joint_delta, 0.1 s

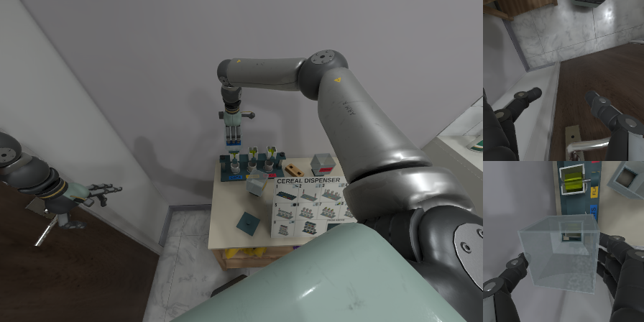R joints 105 25 -118 64 -69 10 -28, 717 -261 314, 21 -8 -97, -91 35 -23, 87, tips 0 -55 145, 23 49 147, 0 49 146, -23 49 146. L joints 107 48 -118 94 -74 10 92, 555 333 277, 0 0 -100, -74 68 0, 60, tips 0 40 145, 23 -103 129, 0 -38 147, -23 -102 129. Torso joints 835. Base. Head -25 48. Camera 129 -32 810, 60 -28 -75, -42 -91 0

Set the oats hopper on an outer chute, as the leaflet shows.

R501504501505500498501485t500522500i500486500m500486500r500486500 L500500500501500500500501t500500500i500501501m500500500r500500500 B500500500 E501500
